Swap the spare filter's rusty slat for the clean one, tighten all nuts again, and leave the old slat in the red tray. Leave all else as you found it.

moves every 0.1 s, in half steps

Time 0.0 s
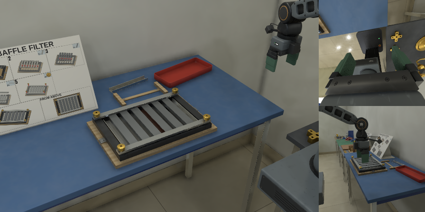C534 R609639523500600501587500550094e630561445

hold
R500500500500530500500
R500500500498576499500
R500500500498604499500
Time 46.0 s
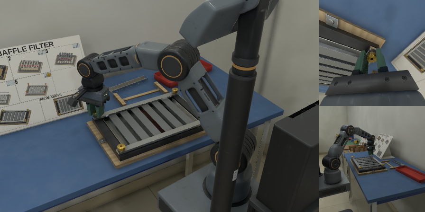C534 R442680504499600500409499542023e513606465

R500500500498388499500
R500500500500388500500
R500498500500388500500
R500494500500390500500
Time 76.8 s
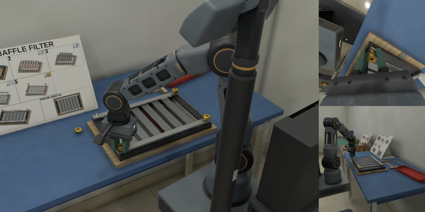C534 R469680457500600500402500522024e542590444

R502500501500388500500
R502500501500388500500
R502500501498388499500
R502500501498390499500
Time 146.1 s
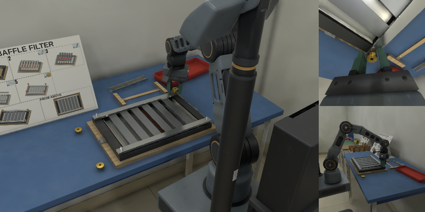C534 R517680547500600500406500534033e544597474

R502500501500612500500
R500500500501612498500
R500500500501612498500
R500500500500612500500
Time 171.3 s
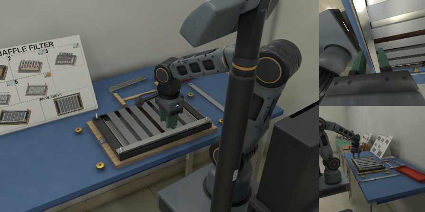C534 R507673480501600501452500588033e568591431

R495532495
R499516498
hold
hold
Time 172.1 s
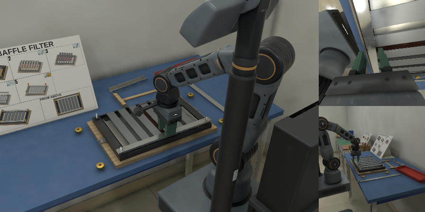C534 R506680479500600500450500587033e565590434

R501524498
R501514498
hold
hold
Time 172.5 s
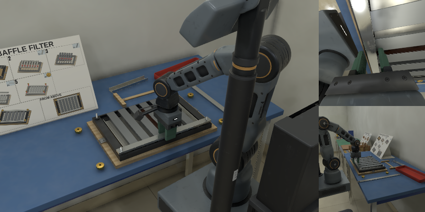C534 R506684479500600500450500587033e564590435

R499500502502500501467
hold
R500500500500500500500
hold
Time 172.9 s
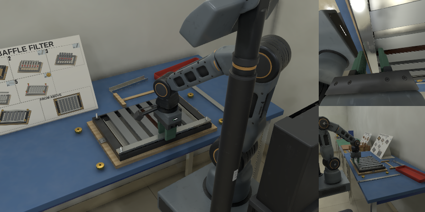C534 R506684479500600500450500587031e564590435

hold
hold
hold
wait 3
R502490501
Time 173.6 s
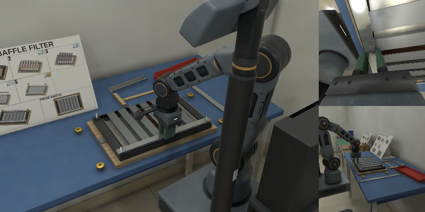C534 R506683479500600500450500587021e564590435

R500478500
R500466500
R496458499500502500500
R473454494500516500500
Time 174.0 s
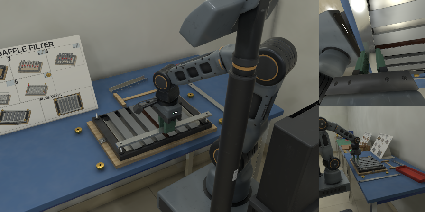C534 R505676479500600501452499588021e567590433

R441458489500532500500
R407476484500550500500
R383492479500564500500
R371500478500572500500
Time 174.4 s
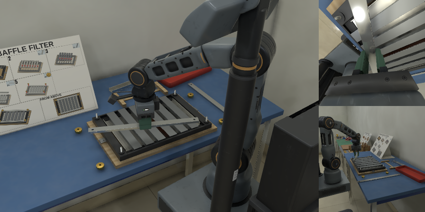C534 R484671475501600501492499600021e557589440

R370500475499572502500
R372500476499572502500
R372500476501572502500
R369502477501572502500
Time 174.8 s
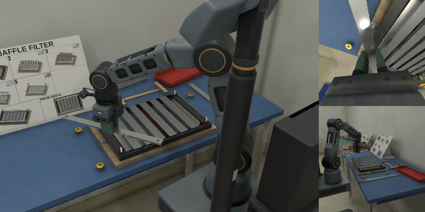C534 R456671470501600501545499589021e535592448

R372502476501572502500
R372508476499572502500
R379522478499566502500
R416556487501546502500
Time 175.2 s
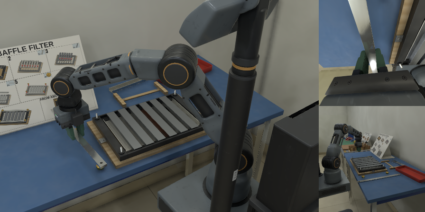C534 R429675465501600500583499556021e512603450

R458584494501524502500
R484582498499510502500
R496566501
R502546501
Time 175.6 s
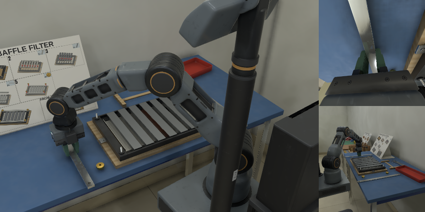C534 R426691464500600500587500550021e504610451

R502530501
R500514500
hold
hold
R501504502500500500515
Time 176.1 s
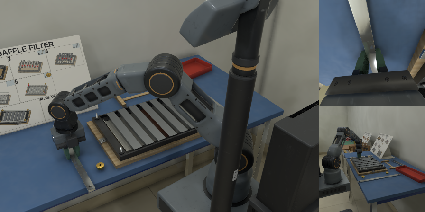C534 R426694464500600500587500550021e503610451

hold
hold
R500502500
hold
hold
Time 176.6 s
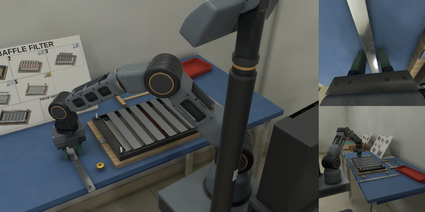C534 R426694464500600500587500550036e503610451

R500492500
R500476500
R500450500
R500424500
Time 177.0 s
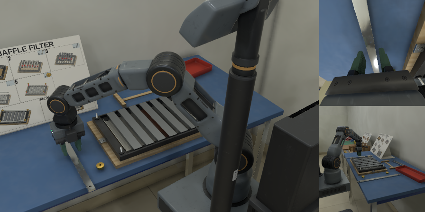C534 R426686464500600500587500550036e504609451

R514412508
R541416524
R570438541
R591472553
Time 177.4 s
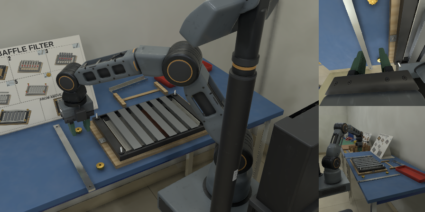C534 R434671469499600500587501550036e515601451

R601494560
R605500561
R605500561
R606502559
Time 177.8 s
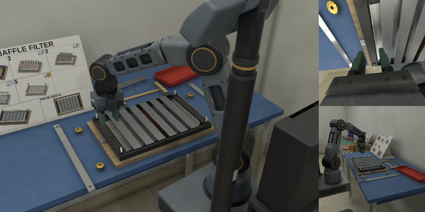C534 R460671484499600500587501550036e532594451

R605502561
R607500562
R600506558
R588514550
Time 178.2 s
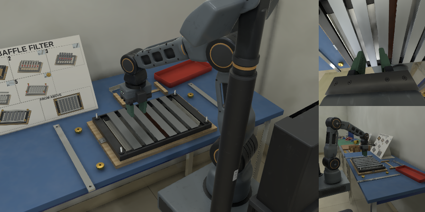C534 R482671496499600500587501550036e544590449

R560528536
R531542517
R509542505
R500526500
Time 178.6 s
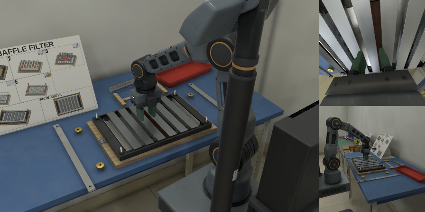C534 R488679500500600500587500550036e545590450

R500510500
hold
hold
hold
R500514500
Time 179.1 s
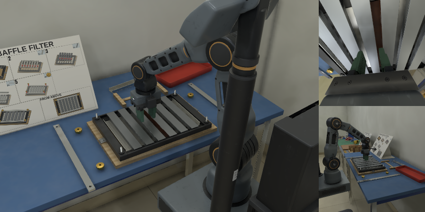C534 R488680500500600501587500550036e545590451

R500528500
R500530500
R500524500
R500514500
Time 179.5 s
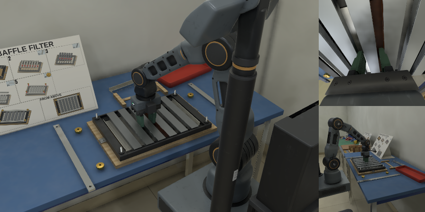C534 R488686500500600500587500550036e543591453

hold
hold
R500500500500500500464
hold
hold
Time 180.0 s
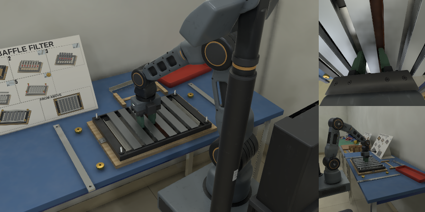C534 R488686500500600500587500550030e542591453

hold
hold
hold
R500478500
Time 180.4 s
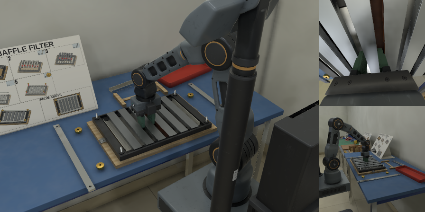C534 R488686500500600500587500550029e542591453

R498454499
R489434495
R475428487
R443452467
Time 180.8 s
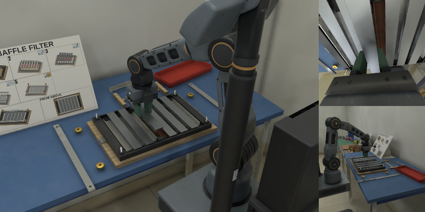C534 R484672497500600501587500550029e546590449

R411482448
R392500440
R393502438
R393502436
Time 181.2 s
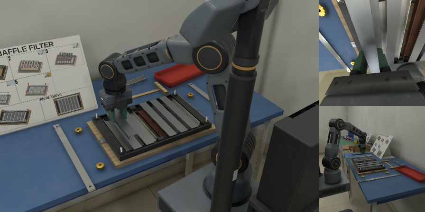C534 R461671484501600501587499550029e536592451

R391502438
R391502438
R393502438
R393500438
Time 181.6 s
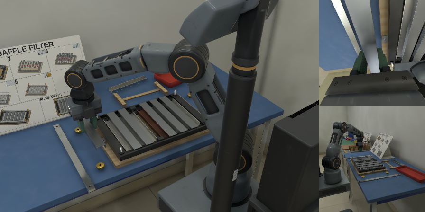C534 R438671470501600500587499550029e519599451

R391502438
R393512438
R400526442
R432556460
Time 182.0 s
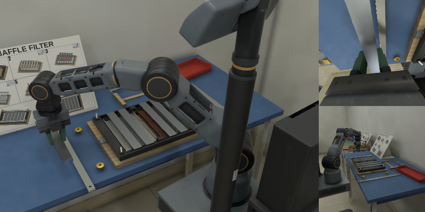C534 R418673459501600500587499550029e501612448

R466582480
R489578495
R496562499
R500544500
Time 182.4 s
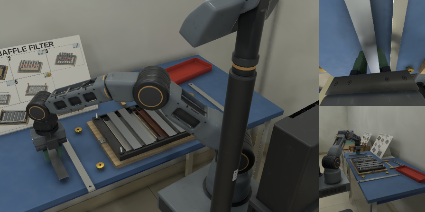C534 R413690456500600500587500550029e495618448

R502532501
R502516501
hold
hold
R500504500500500500510
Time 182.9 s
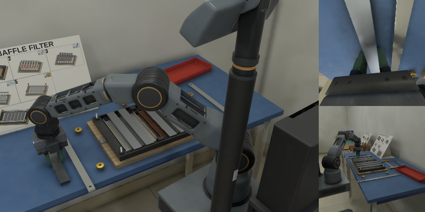C534 R413693456500600500587500550029e494619448

hold
hold
hold
hold
hold
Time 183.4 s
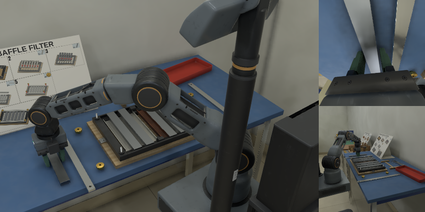C534 R413693456500600500587500550039e494619448

R499490502
R499474502
R500450500500500500497
R500424500
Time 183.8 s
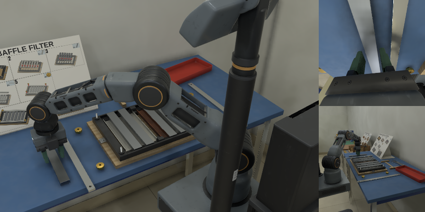C534 R413688456500600500587500550039e495618448

R516416509
R545422525
R573444544
R592474555
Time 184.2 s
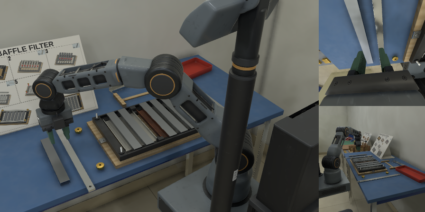C534 R422671461499600500587501550036e505608449

R602494558
R606500559
R605500561
R605500561
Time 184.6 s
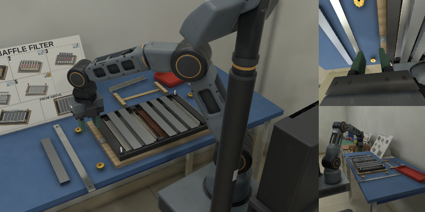C534 R445671474499600500587501550036e523597451

R605500561
R605502561
R603502561
R603500561
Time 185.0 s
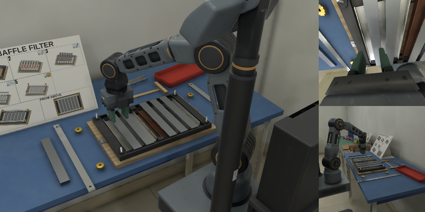C534 R467671488499600500587501550036e538592451

R605500563
R605502563
R598506557
R586514549
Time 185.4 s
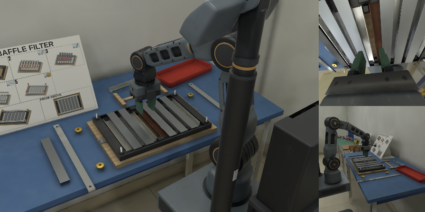C534 R490671501499600500587501550036e549590448

R560528536
R529542516
R507540506
R499524502
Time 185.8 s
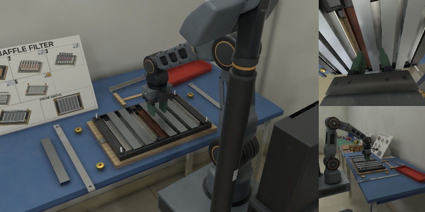C534 R498678505500600500587500550036e549590449

R500510500500500500500
hold
hold
hold
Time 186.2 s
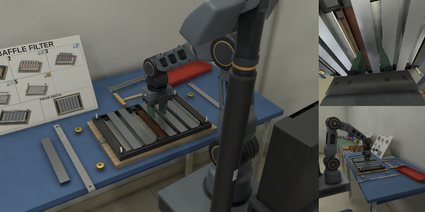C534 R498680505500600500587500550036e548590450

R500514500
R500528500
R500530500
R500524500
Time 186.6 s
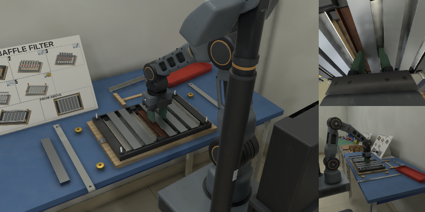C534 R498684505500600500587500550036e546590452

R500514500
hold
hold
R500500500500500500464
hold
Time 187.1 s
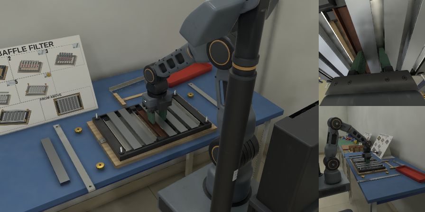C534 R498686505500600500587500550036e546591452

hold
hold
hold
hold
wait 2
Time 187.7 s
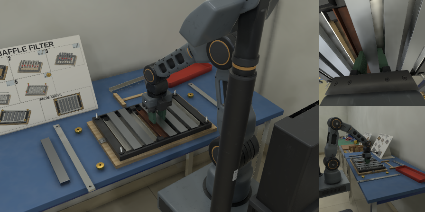C534 R498686505500600500587500550029e546591452

R500478500
R502456501
R511434505
R525428515
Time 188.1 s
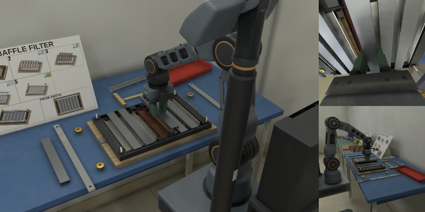C534 R499675506500600500587500550029e549590449

R559450535
R591482553
R607500562
R609502562
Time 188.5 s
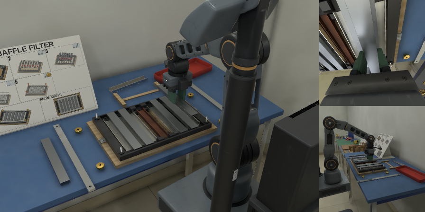C534 R516671516499600500587501550029e553589446

R607500562
R607500562
R609502562
R609502564500500500500
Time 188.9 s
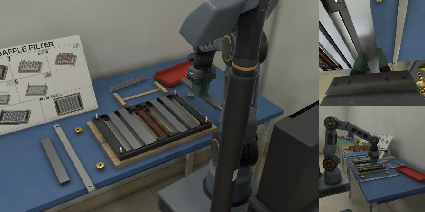C534 R543671531500600500587500550029e554590452

R609502564
R609502562
R607510562
R600524558
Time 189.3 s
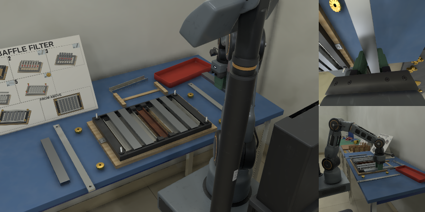C534 R566672544499600500587501550029e558592464

R570554541
R536580521
R514580508
R503564503
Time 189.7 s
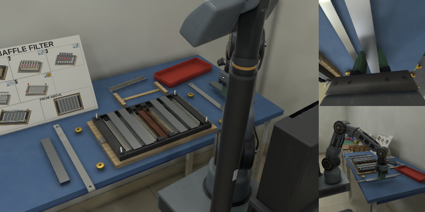C534 R574687549500600500587500550029e562597474

R500544500
R498530499
R501518498
R500506500
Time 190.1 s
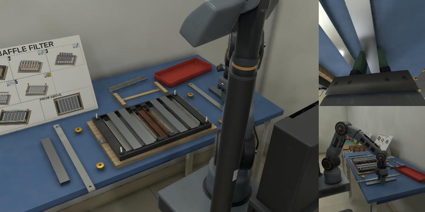C534 R574693549500600500587500550029e562598477

hold
hold
R500504500500500500510
hold
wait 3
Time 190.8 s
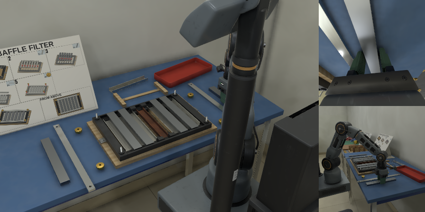C534 R574693549500600500587500550039e562598478

hold
R500490500
R500472500
R498446499500500500497
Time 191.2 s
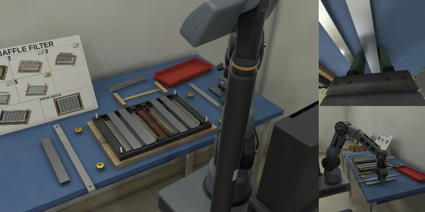C534 R574690548500600500587500550039e562598476

R498420501
R480414490
R447426468
R414450451
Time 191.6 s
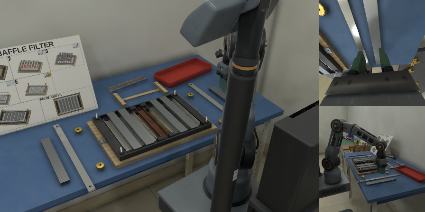C534 R570675547500600500587500550036e559593466

R396478441
R389496437
R388502435
R388502433
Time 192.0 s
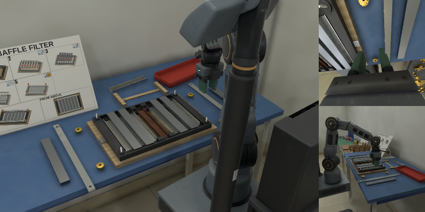C534 R545670532500600501587499550036e554590453

R388502435
R388502435
R388502435
R387502437
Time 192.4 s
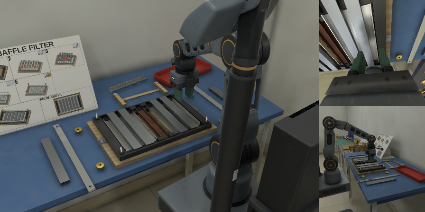C534 R520671518500600501587499550036e553589446

R387502437
R393508438
R405518446500500500500
R432534462
